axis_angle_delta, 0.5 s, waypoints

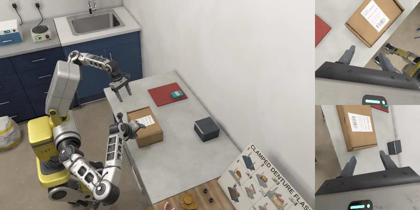R 408 -174 195, 61 35 -71, 77 -3 64, 70. L 433 124 197, 19 -36 -91, -88 -47 0, 70. Base. Camera 139 -1064 1242, 29 67 -68, 92 -40 -1

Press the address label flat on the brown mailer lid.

done
